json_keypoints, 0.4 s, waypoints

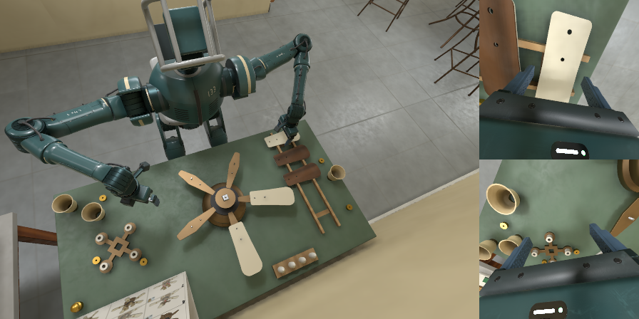R 381 -299 196, 0 0 -100, 56 83 0, 110. L 237 413 46, 0 0 -100, -100 0 0, 90. Base. Camera 681 -127 1024, -36 25 -90, 37 92 11
{"right": {"points": [380.9, -299.1, 315.7, 344.1, -352.3, 195.6, 417.1, -244.7, 195.9]}, "left": {"points": [237.6, 412.9, 165.7, 182.1, 412.4, 45.8, 292.6, 412.6, 45.6]}, "base": [0.0, 0.0, 0.000]}

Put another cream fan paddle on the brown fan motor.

{"right": {"points": [381.0, -299.1, 315.7, 344.2, -352.3, 195.6, 417.2, -244.7, 195.9]}, "left": {"points": [237.8, 413.0, 143.1, 182.0, 413.2, 23.4, 292.5, 412.3, 22.9]}, "base": [0.1, -0.1, 0.000]}
